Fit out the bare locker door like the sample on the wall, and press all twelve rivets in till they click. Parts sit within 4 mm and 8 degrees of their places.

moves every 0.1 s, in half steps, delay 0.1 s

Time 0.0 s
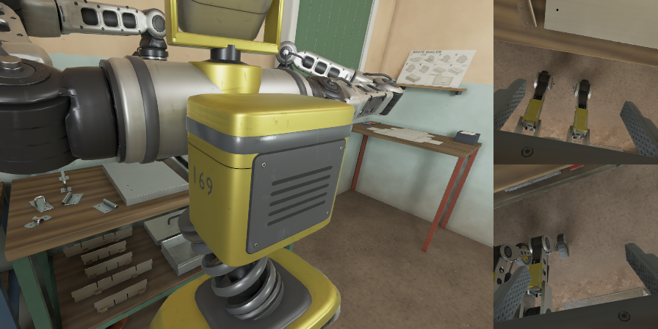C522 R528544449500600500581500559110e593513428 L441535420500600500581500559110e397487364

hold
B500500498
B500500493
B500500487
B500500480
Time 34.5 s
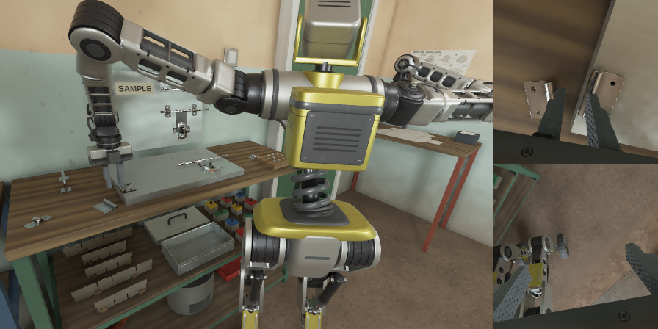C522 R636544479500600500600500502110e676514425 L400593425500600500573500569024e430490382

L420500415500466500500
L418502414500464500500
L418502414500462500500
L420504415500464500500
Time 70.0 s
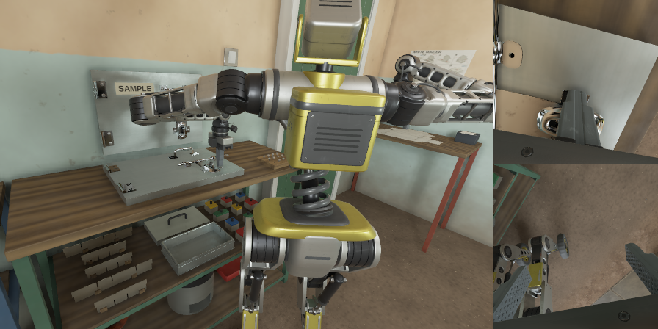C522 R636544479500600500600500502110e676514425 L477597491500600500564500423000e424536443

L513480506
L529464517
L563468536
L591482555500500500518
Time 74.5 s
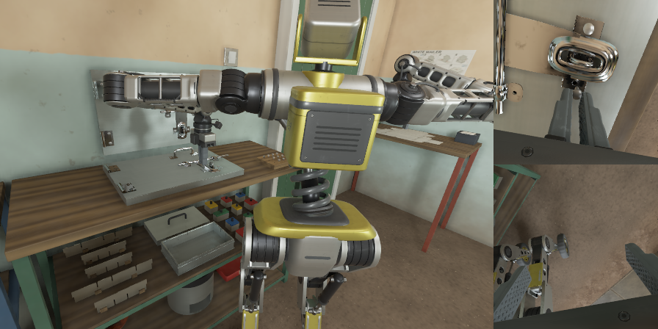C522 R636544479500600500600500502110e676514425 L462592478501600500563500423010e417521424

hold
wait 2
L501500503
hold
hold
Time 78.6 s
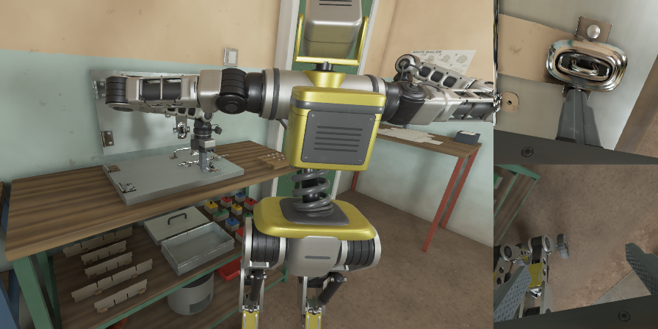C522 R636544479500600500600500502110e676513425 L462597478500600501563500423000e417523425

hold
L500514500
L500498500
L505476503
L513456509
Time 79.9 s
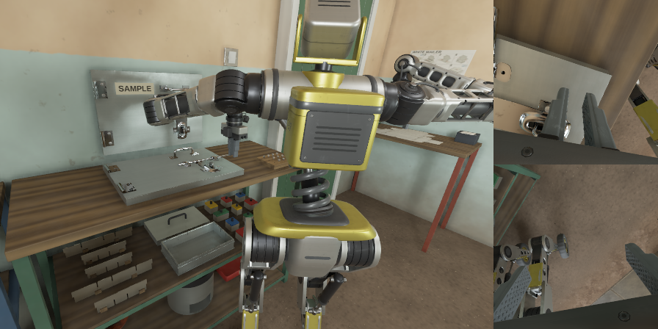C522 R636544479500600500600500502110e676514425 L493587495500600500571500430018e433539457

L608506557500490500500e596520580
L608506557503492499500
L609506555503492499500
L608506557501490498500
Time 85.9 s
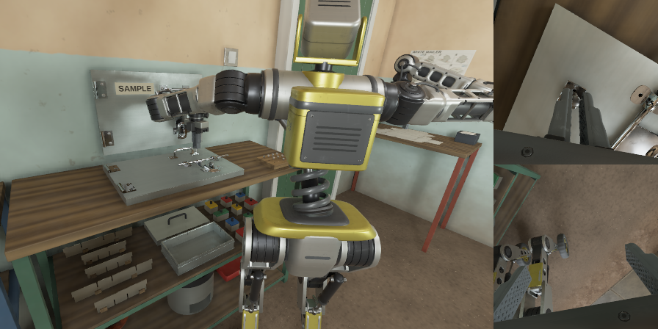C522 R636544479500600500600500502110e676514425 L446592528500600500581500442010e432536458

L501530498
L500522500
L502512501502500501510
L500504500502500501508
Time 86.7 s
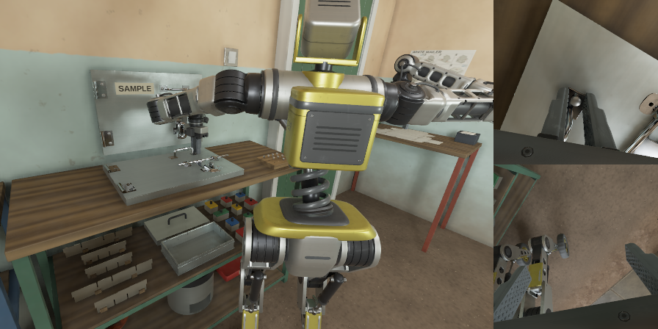C522 R636544479500600500600500502110e676514425 L446598528500600500581500442018e432538457

L500484500
L500486500
hold
hold
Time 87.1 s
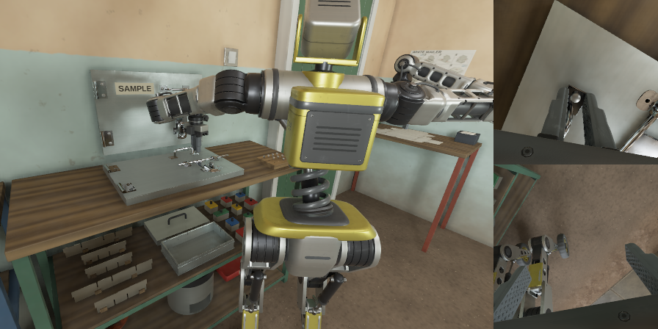C522 R636544479500600500600500502110e676514425 L446596528500600500581500442018e432537457

L500500500500500500482
hold
hold
hold
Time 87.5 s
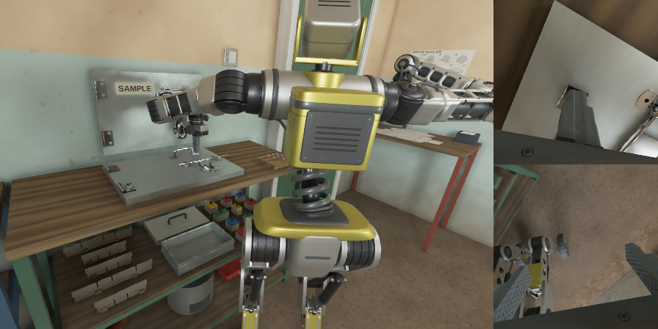C522 R636544479500600500600500502110e676514425 L446596528500600500581500442000e432537457

L500502500
L500510500
L500520500
L500526500
L501530498
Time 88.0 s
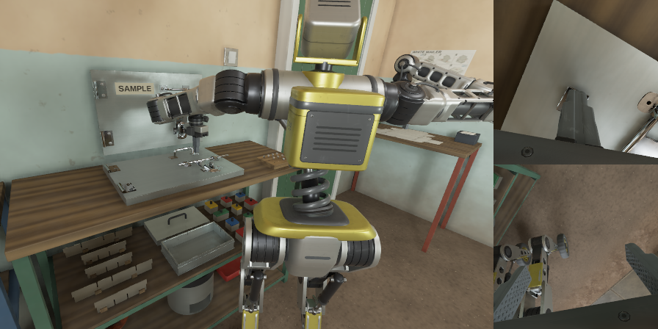C522 R636544479500600500600500502110e676514425 L446597528500600500581500442000e432537457

L501532498
hold
hold
L500514500
L503498499
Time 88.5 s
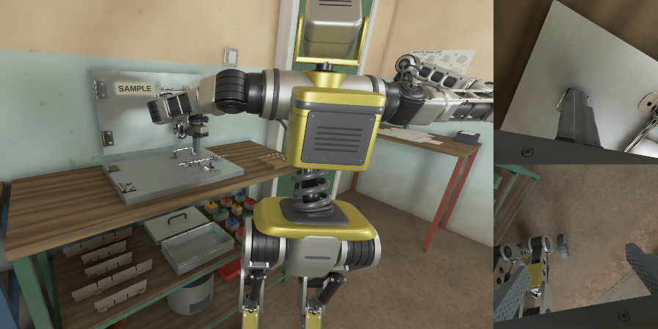C522 R636544479500600500600500502110e676514425 L446597528500600501581500442000e432538457

L511482501
L527466500500502500500
L560468501500506500500e505488512
L593482502500510500518
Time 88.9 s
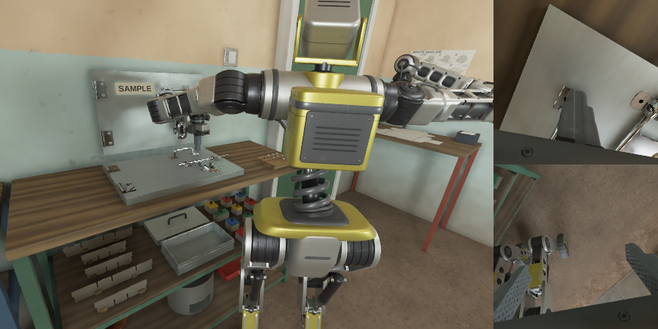C522 R636544479500600500600500502110e676514425 L448594528500600500581500441000e432537458

L614492501500510500500
L620496502500510500500
L620498502500512500500
L620498502500512500500
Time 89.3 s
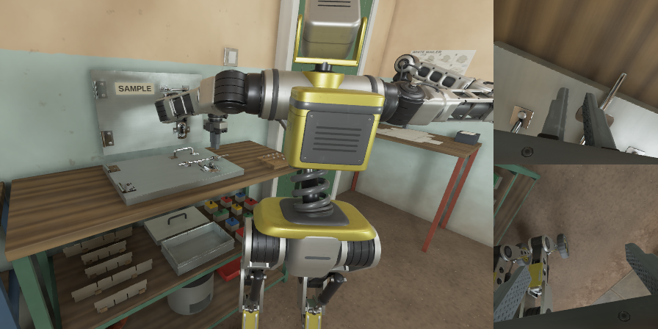C522 R636544479500600500600500502110e676514425 L471591529500600500577500436018e438538464

L620498502500510500500
L620498502501510498500
L620498502501512498500e567504545
L620498502500512500500
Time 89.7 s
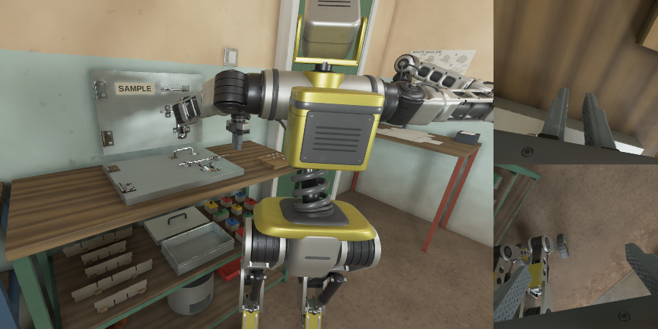C522 R636544479500600500600500502110e676514425 L496590529500600500571500430018e450541474

L615502502500510500500
L605508501500510500500
L573518501
L542524501501504498500
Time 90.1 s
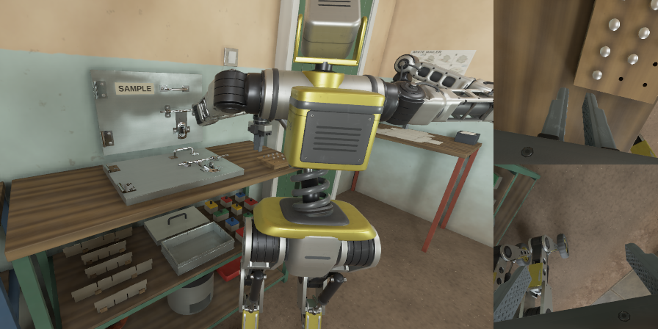C522 R636544479500600500600500502110e676514425 L521591529500600500565500424018e466542482

L518520500
hold
L500500500500500500500
hold
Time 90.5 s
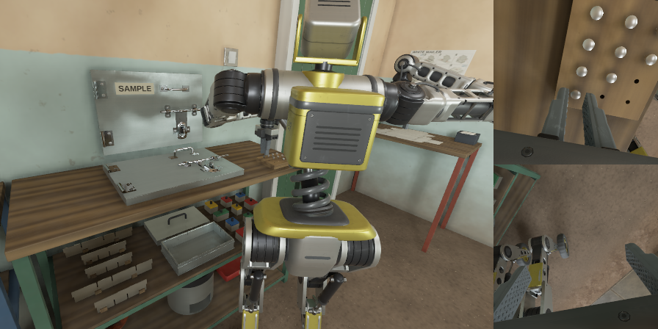C522 R636544479500600500600500502110e676514425 L526595529500600500564500423018e471544483

L500502500
L500510500
L498518499
L498516499
hold
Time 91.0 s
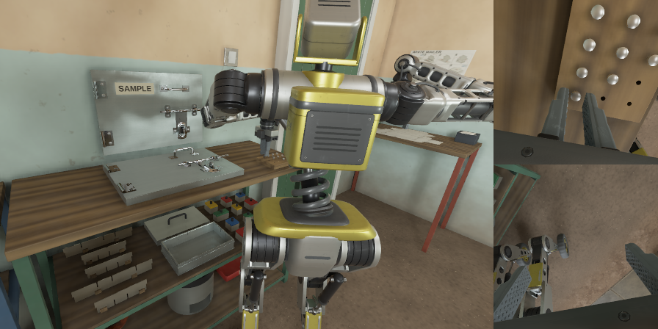C522 R636544479500600500600500502110e676514425 L526596529500600500564500423018e471544482

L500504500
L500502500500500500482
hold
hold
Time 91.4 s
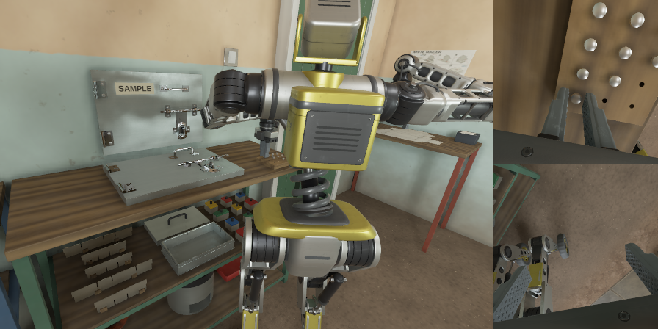C522 R636544479500600500600500502110e676514425 L526598529500600500564500423016e471545482

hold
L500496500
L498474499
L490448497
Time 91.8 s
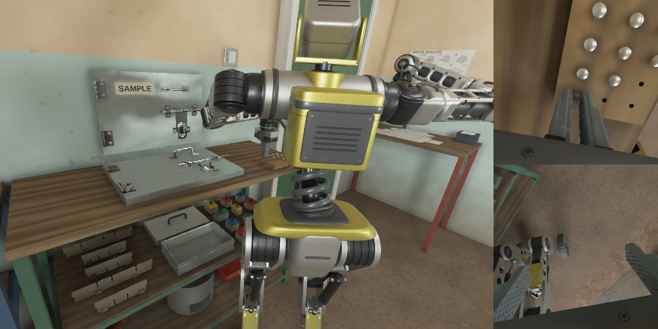C522 R636544479500600500600500502110e676514425 L526597529500600500564500423010e471545482

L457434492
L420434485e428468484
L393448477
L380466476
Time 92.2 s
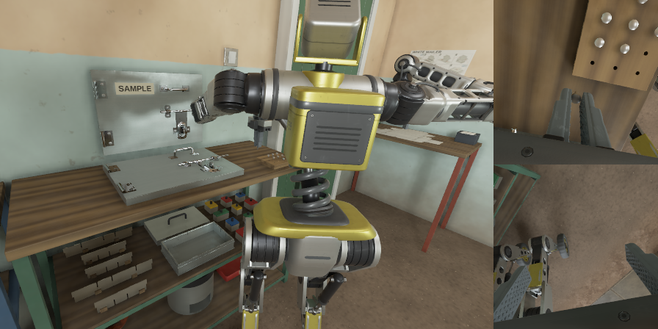C522 R636544479500600500600500502110e676514425 L514583527500600501564501423012e462540481

L377484474
L374492475
L372494474
L372496474
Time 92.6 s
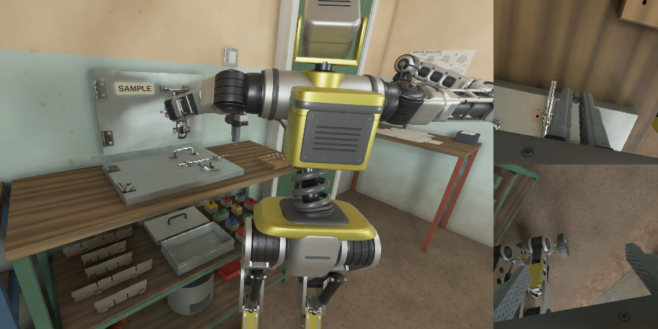C522 R636544479500600500600500502110e676514425 L488580521500600501564500423010e443537470

L374494475
L374496475
L374496475
L372498474
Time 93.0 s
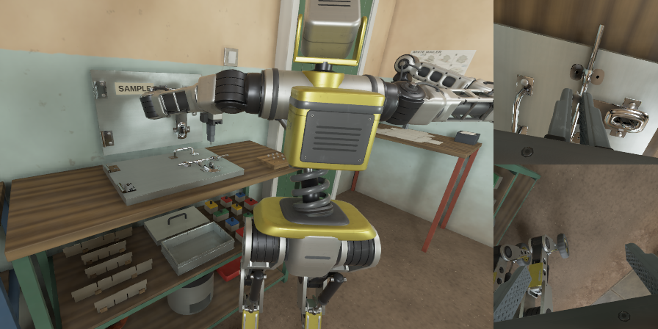C522 R636544479500600500600500502110e676514425 L461579516500600500564500423010e429533454

L374504475
L377514474
L385532476
L400548481
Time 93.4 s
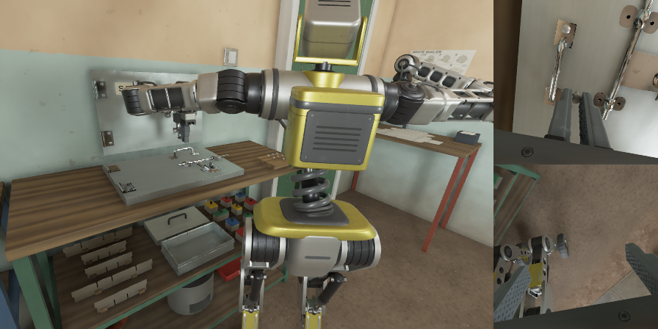C522 R636544479500600500600500502110e676514425 L434581510500600500564500423010e421528441

L435556487
L470552494
L492532498e500500500
hold
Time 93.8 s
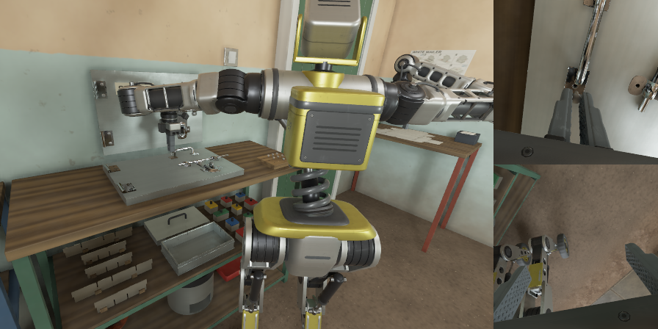C522 R636544479500600500600500502110e676514425 L422592508500600500564500423010e420528436

hold
hold
L499506502
L499514502
L502524501
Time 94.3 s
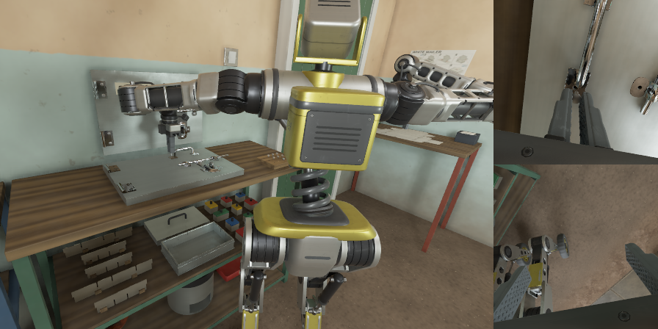C522 R636544479500600500600500502110e676514425 L422592508500600500564500423010e420528437

L503530499
L501524498
L500512500500500500510
L500502500500500500508
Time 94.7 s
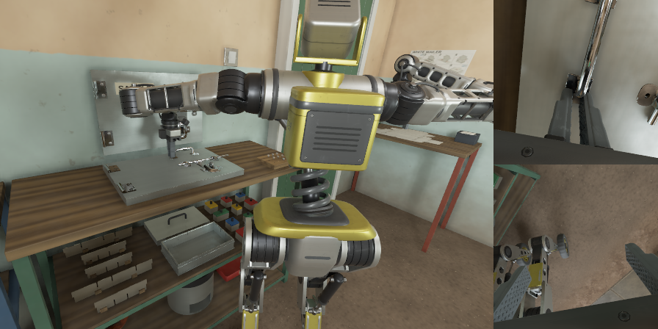C522 R636544479500600500600500502110e676514425 L422597508500600500564500423010e420530437

hold
L500500500
L500498500
L500492500
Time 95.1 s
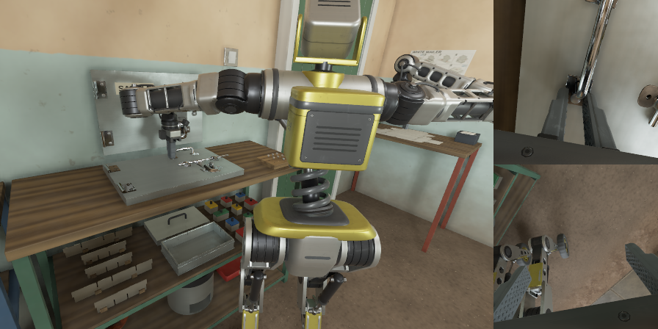C522 R636544479500600500600500502110e676514425 L422598508500600500564500423018e420530437

L500484500
L500486500
hold
hold
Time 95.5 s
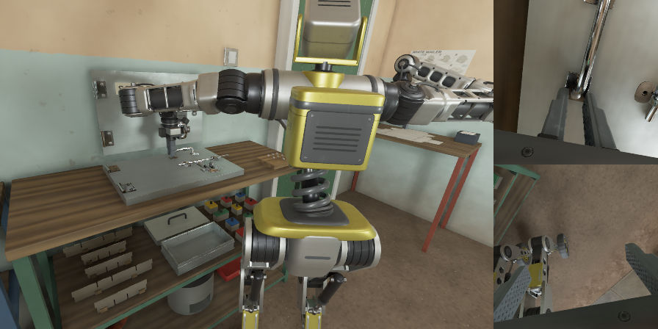C522 R636544479500600500600500502110e676514425 L422595508500600500564500423018e420529437

L500500500500500500482
hold
hold
hold
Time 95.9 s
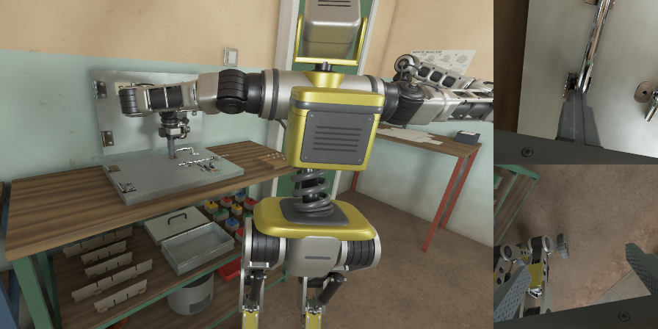C522 R636544479500600500600500502110e676514425 L422595508500600500564500423000e420529437

L500502500
L500510500
L500520500
L500526500
L500528500
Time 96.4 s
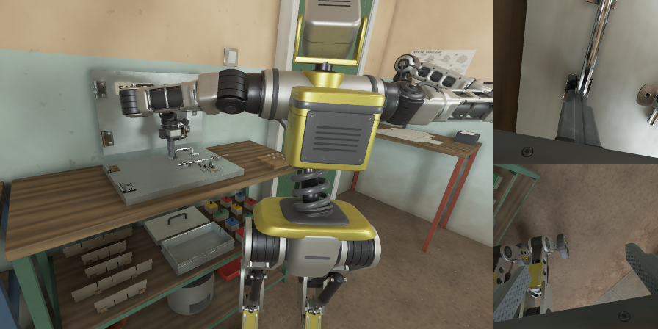C522 R636544479500600500600500502110e676514425 L422597508500600501564500423000e420529437

L500530500
hold
hold
L500514500
L500496500
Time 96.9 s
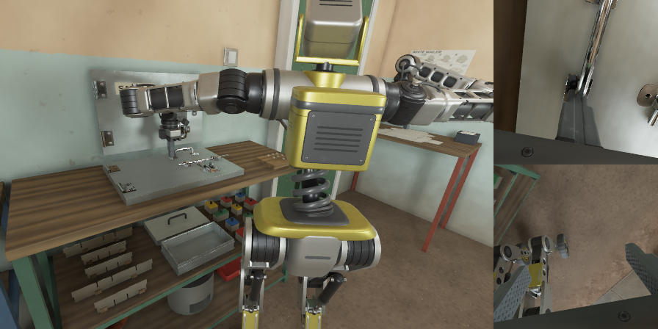C522 R636545479500600500600500502110e676514425 L422597508500600501564501423000e420530437

L502474501498500499500
L508448502500496500500
L534424504500488500500
L561416508500476500518
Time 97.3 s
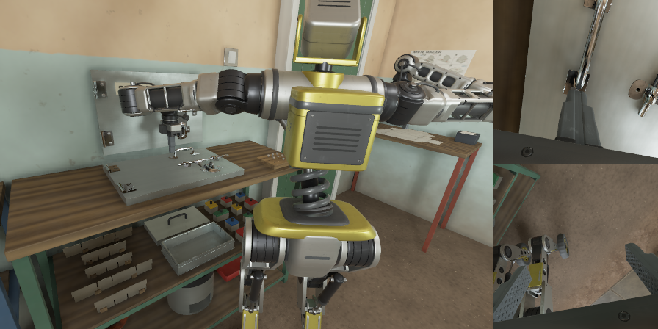C522 R636544479500600500600500502110e676514425 L424590508500600500565500424000e420528437

L589432515500466500500
L611456520500458500500
L622478519498452499500e521512551
L624492520498450499500
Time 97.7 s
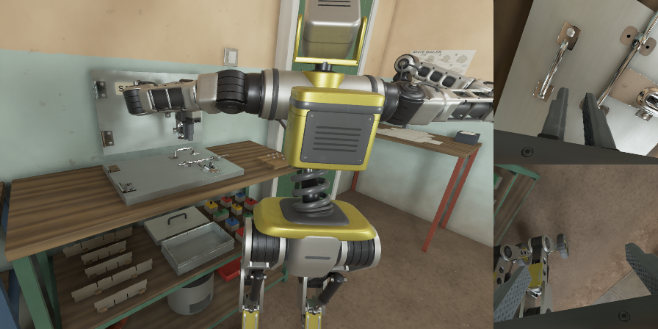C522 R636544479500600500600500502110e676514425 L444577512500600500583500444018e422528442

L626504521500450500500
L626512521500450500500
L625516518501450498500
L624518520501450498500
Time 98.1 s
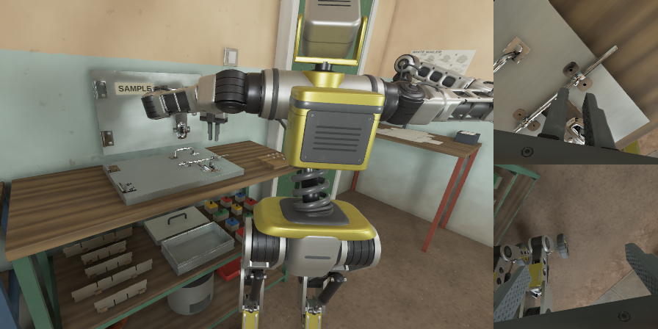C522 R636544479500600500600500502110e676513425 L471578516500600500597500477018e429533455

L622522519498450499500e567528567
L624522520500450500500e574524566
L624522520501452498500
L622522519501452498500
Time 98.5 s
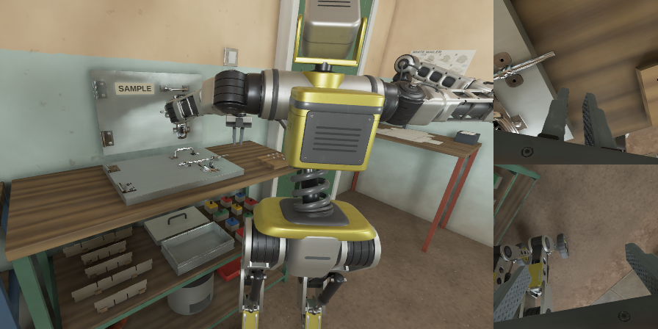C522 R636544479500600500600500502110e676514425 L497582520500600500599500513018e444539470

L622524519500450500500
L622524519500452500500
L618524519501454498500
L608526516501456498500
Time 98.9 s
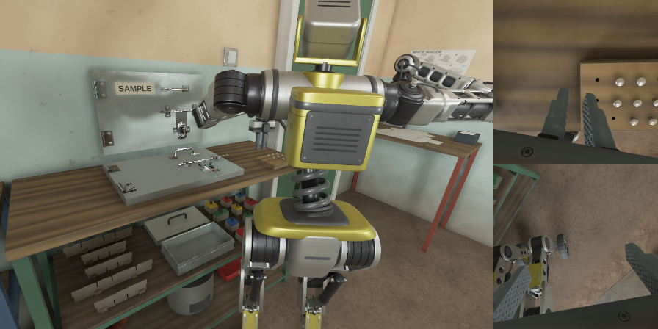C522 R636544479500600500600500502110e676514425 L523587524500600499589500547018e464544480

L579532513500468500500
L546534507500482500500
L518524505
L504510502503498499500
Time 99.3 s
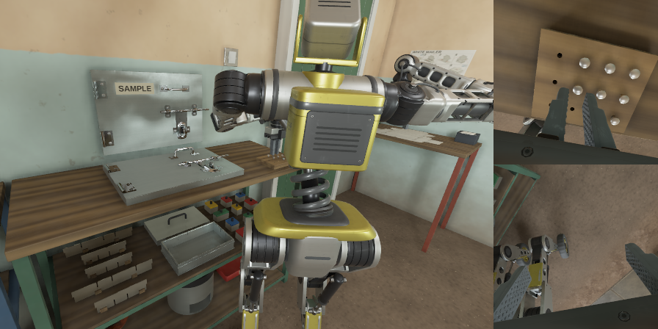C522 R636544479500600500600500502110e676514425 L538594526500600499577501564018e481547484

hold
hold
hold
hold
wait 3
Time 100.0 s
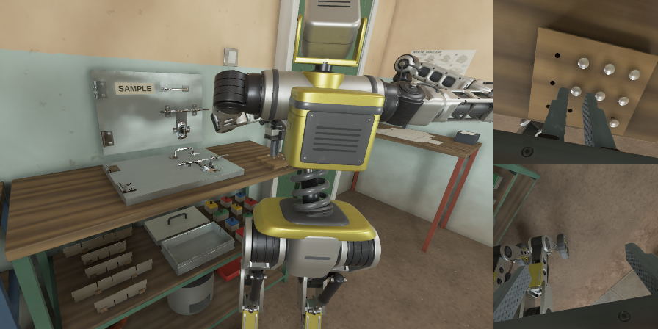C522 R636544479500600500600500502110e676514425 L538594526500600500577500564018e481548483

L498510499e497498501
L499520497
L500516500
L502508501
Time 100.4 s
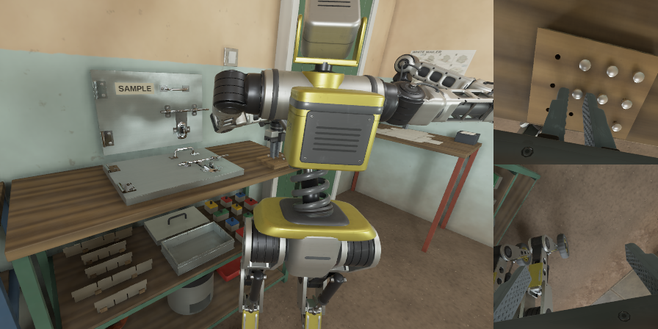C522 R636544479500600500600500502110e676514425 L538597526500600500577500564018e480548483

L502502501
L500502500500500500482
hold
hold
hold
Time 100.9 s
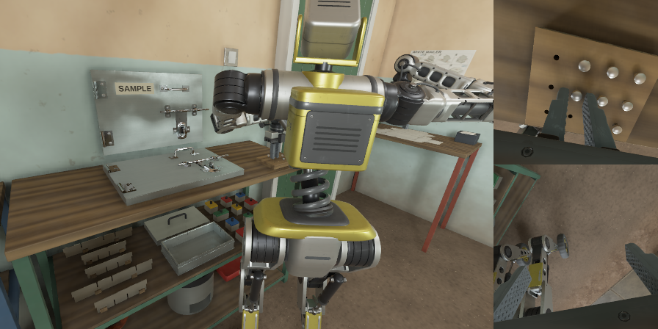C522 R636544479500600500600500502110e676514425 L538598526500600500577500564018e481548483

hold
hold
L498496499
L496474498
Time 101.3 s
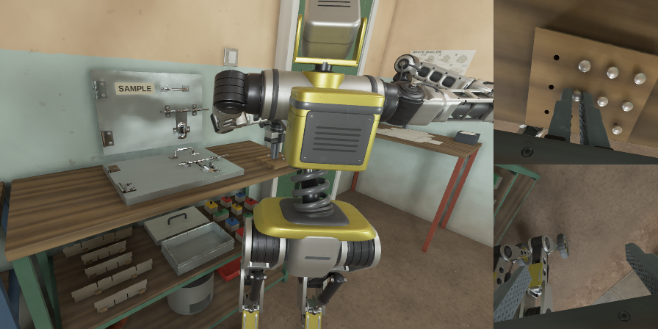C522 R636544479500600500600500502110e676514425 L538598526500600500577500564010e480548483

L490450497
L458440490
L420446480
L393464473e394476476
